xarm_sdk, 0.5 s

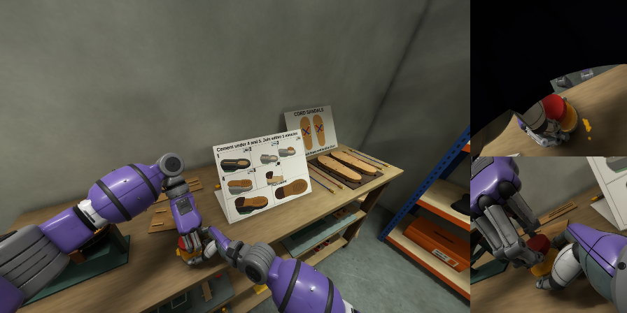R 458 92 31, -6 90 -44, 100 6 -1, 59, tips 15 12 125, 23 89 129, 6 83 125, -10 43 56. L 457 92 84, 0 -1 -100, 88 47 -1, 49, tips 14 -13 124, 23 -78 125, 5 -77 125, -10 -43 56. Base. Camera 176 -11 533, 85 -10 -52, -12 -99 0
right.set_servo_cartesian([457.7, 92.4, 30.9, -179.3, -64.1, 92.7])
right.set_gripper_position(527)
right.move_thumb(15.0, 11.5, 124.5)
right.move_index(23.1, 89.0, 128.5)
right.move_middle(6.2, 83.0, 125.4)
right.move_ring(-10.0, 42.8, 56.0)
left.set_servo_cartesian([457.3, 92.5, 84.4, -179.5, 0.5, 118.0])
left.set_gripper_position(434)
left.move_thumb(14.4, -13.2, 124.4)
left.move_index(22.6, -77.8, 125.3)
left.move_middle(5.2, -76.7, 125.4)
left.move_ring(-10.1, -43.1, 55.6)
base.move(0.0, 0.0, 0.0)

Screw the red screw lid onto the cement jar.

right.set_servo_cartesian([456.8, 91.7, 31.0, -179.6, -64.0, 93.2])
right.set_gripper_position(398)
right.move_thumb(17.1, 58.3, 109.5)
right.move_index(23.0, 78.2, 128.5)
right.move_middle(5.4, 58.1, 118.4)
right.move_ring(-10.0, 42.4, 56.2)
left.set_servo_cartesian([458.8, 94.5, 84.5, -179.8, 0.0, 112.1])
left.set_gripper_position(298)
left.move_thumb(17.2, -60.0, 108.5)
left.move_index(20.2, -50.3, 118.2)
left.move_middle(5.8, -53.7, 117.8)
left.move_ring(-10.1, -43.2, 55.6)
base.move(0.1, 0.1, 0.0)
